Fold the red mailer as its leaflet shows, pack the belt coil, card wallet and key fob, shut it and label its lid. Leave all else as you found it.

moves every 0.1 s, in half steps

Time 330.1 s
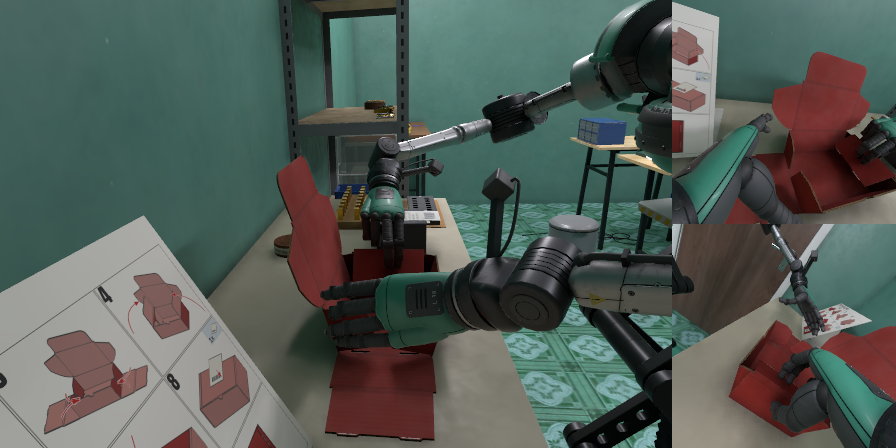C518 R520576444497597476489475404033t516527624i523575625m507575624r490541562l478540556e595522514 L516565379508561579600500490096t515536606i527356596m505363612r483360602l469376584e599518284

Lm500495498r500496497
Rt500503498 Lm500494497r500496496
Lm500494497r500496497
Lm500495497
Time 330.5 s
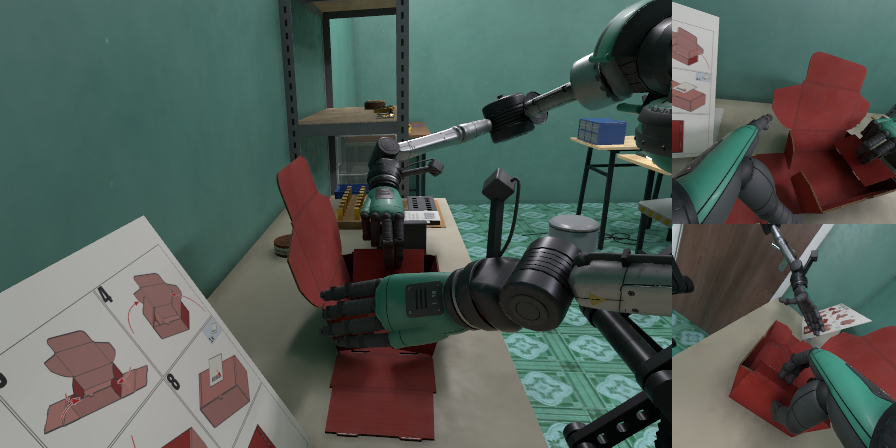C518 R520576444497597476489475404033t516527622i523575625m507575624r490541562l478540556e595522514 L516565379508561579600500490096t515536606i526356597m505356609r483355597l469376584e599518284

Lm500495497
Rt500503500i501500501 L493520501m500495497
L484548503500502500500m500496497
L479566512m500495496
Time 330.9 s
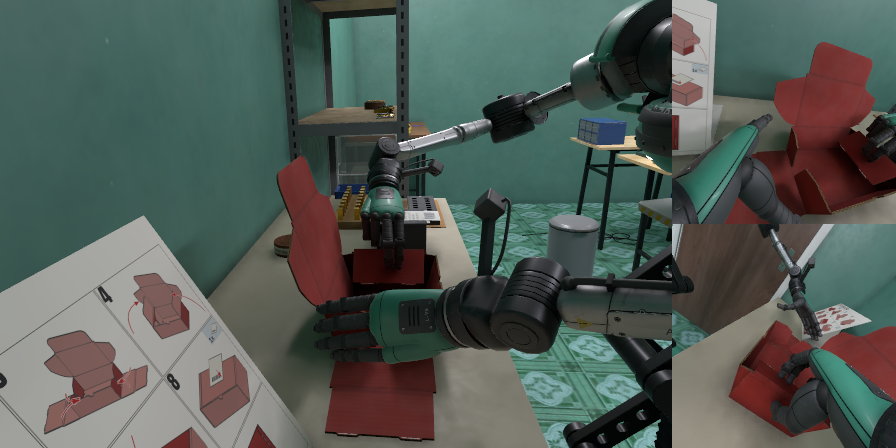C518 R520576444497597476489475404033t516527623i524576625m507575624r490541562l478540556e595522514 L514572380508561579599500489096t515536606i526356597m505350605r483355597l469376584e598522286

Rt500503500i500499500 L479568525m500496496
L486554540
Ri499499499 L495536551
L501520551498500501500e485528525
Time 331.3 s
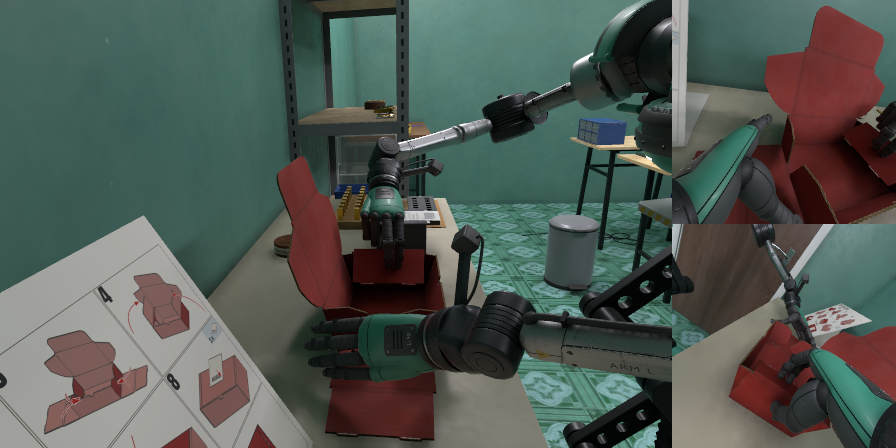C518 R520576444497597476489475404033t516527623i524575625m507575624r490541562l478540556e595522514 L512582389509561579599500489096t515536606i526356597m505347602r483355598l469376584e595533294

L504510543
L505504537
L506502539
L503502529
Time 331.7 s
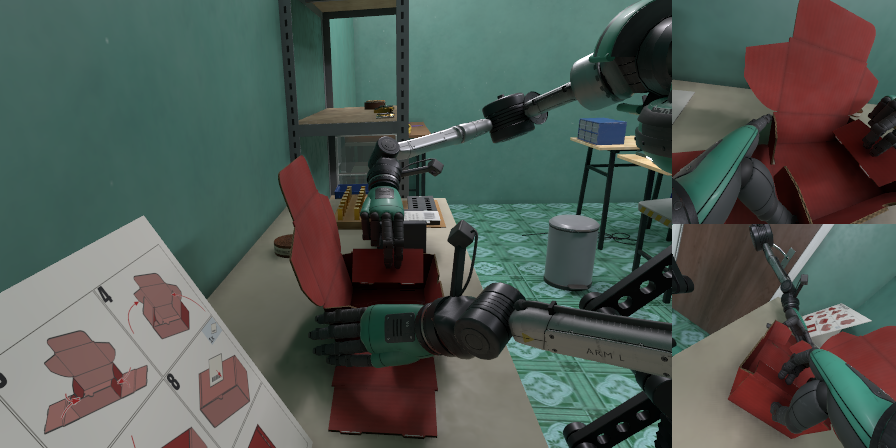C518 R520575444497597476489476404034t515525624i523575625m507574624r490541562l478540556e595522514 L513583397509562578599500489096t513537605i526356597m505347602r483355598l469376584e593538298

R502502499
Rt502506499i500499500 L501502507i501500499
Rt503507499i500498500m500499500 Li502498496
Rt503508499i500498500 Lt502498502i501503502m500506506r501509508
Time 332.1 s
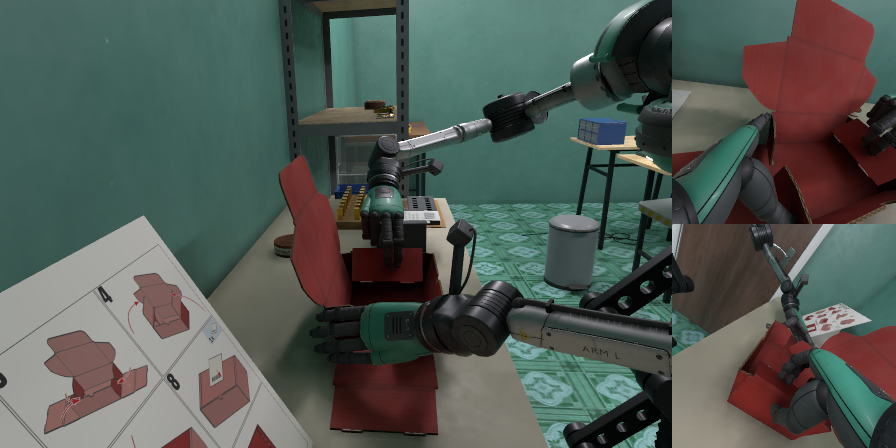C518 R520575444497597476489476404035t514524624i523574625m507574624r490541562l478540556e595522514 L513583398509562578599500488096t513537605i527355595m505347602r483355598l469376584e593538299

R501502494497502500500m500500501 L499502506t502493508i495516513m499540520r505531520l502504505
R502498493493502501500t503509499 L499502508t502487511i494515512l502509510
R502496493490504500500i500499500m500501500 L500504510m500527509l502509510
R502496490488504502500t503512498i500499500 L502504512t503488509l501509509
